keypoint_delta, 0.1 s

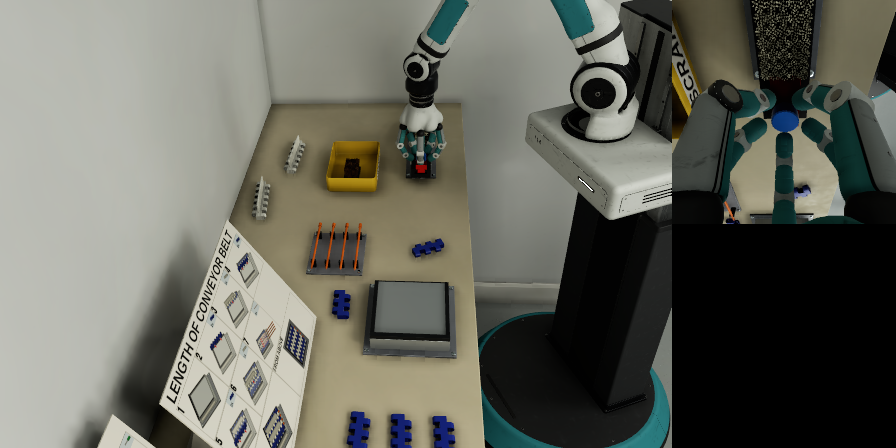R 155 972 1485, 0 100 0, 48 0 -88, 36, tips 0 -26 147, 24 -8 146, 15 21 147, -15 21 147, -24 -8 146. Base. Camera 1056, -4 62 78, 100 6 0

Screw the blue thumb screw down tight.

R501501500501501496498501505t500500500i501500500m500500500r499501500l499500500 B500500500
